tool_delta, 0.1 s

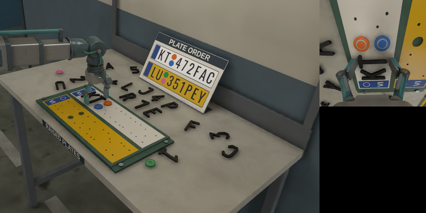R -212 697 1202, 1 100 0, -73 0 -68, 83. Camera 710, 4 51 86, 100 -7 0

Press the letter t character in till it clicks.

R500500498500500500505
